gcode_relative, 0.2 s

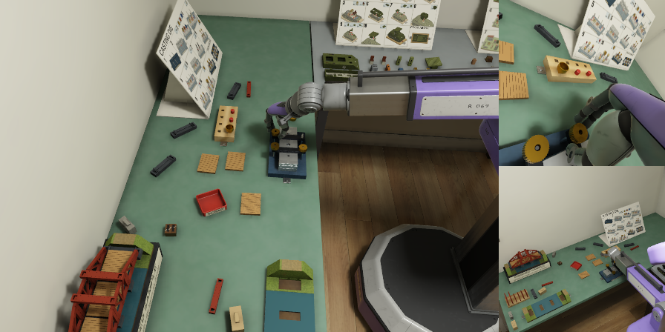R 724 -140 79, -2 1 -100, 68 -74 -2, 30, tips 14 25 121, 24 70 123, 6 70 123, -8 30 74, -18 31 65. Base. Camera 758 807 975, 3 -66 -75, -100 -7 2

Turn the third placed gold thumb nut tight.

G91 G1 X0.1 Y-0.8 Z0.3 A-0.2 B-0.2 C21.3 S30.2
M100 (ring) -0.1 0.3 1.5
